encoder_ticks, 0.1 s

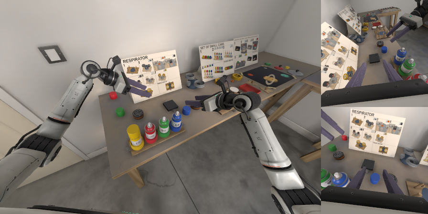R joints 30 23 -19 104 -135 69 -10, 613 -123 141, 64 50 -58, 61 -79 0, 64. L joints 45 31 -22 89 -105 77 -34, 609 133 187, 39 -68 -61, -87 -50 0, 63. Torso joints 381. Base. Head 6 45. Camera 151 8 533, 71 7 -71, 10 -99 0
2384,2313,1837,3228,507,2832,1934,64,2559,2398,1798,3057,850,2928,1663,63,381,0,0,2048,2114,2558

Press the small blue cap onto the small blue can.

2346,2291,1822,3178,455,2750,1927,64,2559,2398,1798,3057,851,2928,1663,63,381,0,0,2048,2114,2558
